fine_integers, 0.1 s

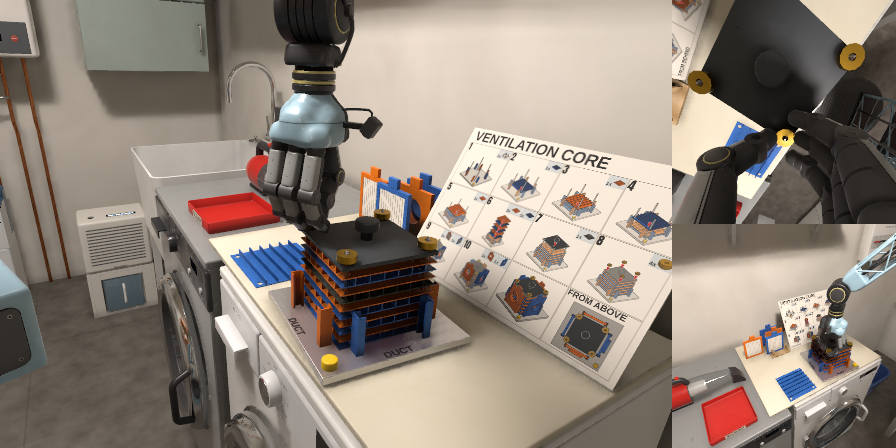R 549 -85 178, 0 0 -100, -99 -15 0, 21, tips 0 -21 176, 30 14 177, 0 23 179, -30 14 177. Base. Camera 92 -519 402, 71 60 -36, 65 -76 3
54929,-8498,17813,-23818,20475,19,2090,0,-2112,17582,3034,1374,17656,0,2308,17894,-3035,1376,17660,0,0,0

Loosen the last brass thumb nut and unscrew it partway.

54918,-8536,17812,-23813,20492,45,566,0,-1512,17383,3034,1271,17656,0,1406,17594,-3034,1275,17659,14,0,2
